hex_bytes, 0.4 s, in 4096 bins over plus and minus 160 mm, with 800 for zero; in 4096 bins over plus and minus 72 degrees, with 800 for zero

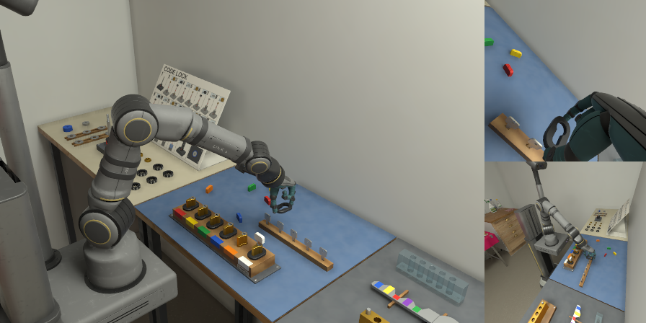R 115 717 1103, 1 100 0, 78 -1 62, 30, tips 13 11 104, 12 70 105, 5 37 53. Base. Camera 823, 0 47 88, 100 -1 0

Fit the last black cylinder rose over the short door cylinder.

85D71F7838027FF7E0D01800800800800800800800800800800800800
